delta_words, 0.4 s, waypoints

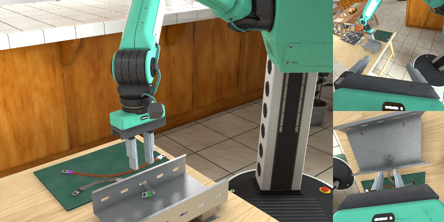R -56 430 744, 5 100 -5, -79 1 -62, 30. L 503 124 808, -78 59 19, 46 34 82, 110. Camera 526, 0 39 92, 100 0 0

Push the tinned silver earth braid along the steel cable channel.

R right 17 down 29 near 29 tipaway 0 L left 1 down 1 near 1
